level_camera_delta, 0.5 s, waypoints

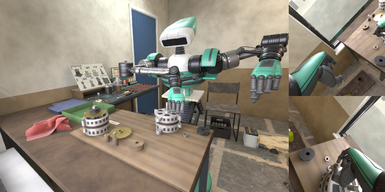R 161 270 629, 1 100 2, -13 2 -99, 7, tips 18 31 106, 18 63 108, 6 43 74, -10 40 66, -21 39 59. L 397 150 477, 1 100 0, 73 0 69, 19, tips 15 -23 124, 15 -71 125, 6 -44 74, -10 -40 66, -21 -39 60. Base. Camera 371, -1 25 97, 100 5 0

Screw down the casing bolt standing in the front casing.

R502499498498388499499t500500500i501501500m500500501r500500499l500500500 L501500500500500500501t500500500i500500500m500500500r500500499l500500500 B500500500
